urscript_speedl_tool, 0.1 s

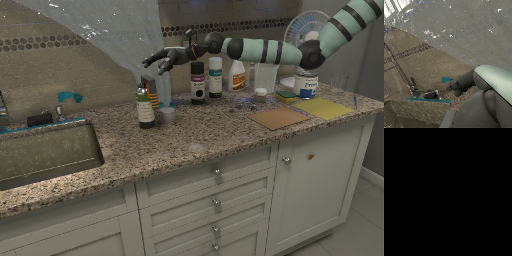R -147 238 991, -75 50 -44, -55 -10 83, 96, tips 15 -12 123, 26 104 125, 5 106 125, -11 40 66, -27 38 59. Base. Camera 1405, -1 44 90, 100 3 0

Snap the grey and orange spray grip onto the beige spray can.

speedl(in_tool([0.113, 0.013, -0.195, 0.00, 0.00, 0.00]), a=5)
rq_move(0)
set_thumb([0.000, 0.000, 0.000])
set_index([0.000, 0.000, 0.000])
set_middle([0.000, 0.000, 0.000])
set_ring([0.000, 0.000, 0.000])
set_little([0.000, 0.000, 0.000])
set_base([0.000, 0.000, 0.00])
